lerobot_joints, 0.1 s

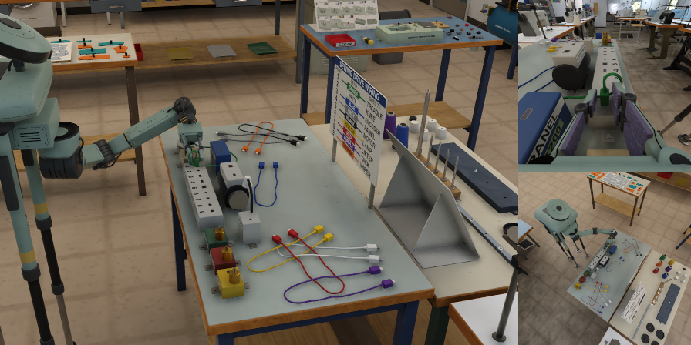R joints -82 63 61 90 -131 -100 -114, 651 155 83, 8 -93 -36, -100 -8 0, 25. Torso joints 580. Base. Camera 544 -1724 1060, 15 86 -49, 99 -17 1
{"j1.pos": -81.7, "j2.pos": 63.1, "j3.pos": 61.1, "j4.pos": 90.1, "j5.pos": -131.3, "j6.pos": -99.5, "j7.pos": -113.8, "grip.pos": 21, "t1.pos": 580.4, "forward.pos": 0.0, "left.pos": 0.0, "turn_left.pos": 0.0}

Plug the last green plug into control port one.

{"j1.pos": -81.3, "j2.pos": 64.6, "j3.pos": 59.7, "j4.pos": 88.1, "j5.pos": -132.6, "j6.pos": -101.0, "j7.pos": -114.0, "grip.pos": 21, "t1.pos": 580.4, "forward.pos": 0.0, "left.pos": 0.1, "turn_left.pos": 0.0}
